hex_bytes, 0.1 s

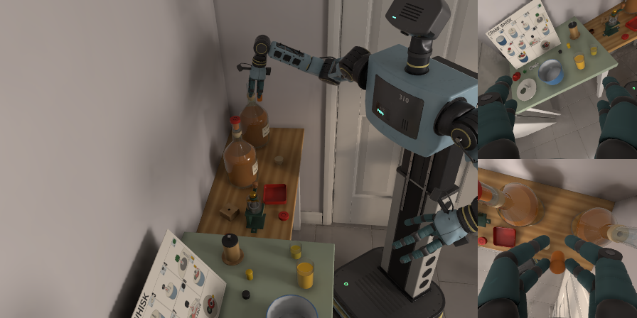R -37 998 1637, -22 98 -2, -5 1 100, 18, tips 19 -17 131, 19 17 131, -19 18 131, -19 -18 132. L 317 859 676, -76 62 19, 49 35 80, 112, tips 19 66 131, 19 -66 131, -19 -66 131, -19 66 131. Base. Camera 1364, -7 64 77, 99 11 0

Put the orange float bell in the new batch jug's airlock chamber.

83991E7C07DC7FF8C8D528008008008008008008008008008008027F4800800800800800800000800800800800800800800800800800800800800800800
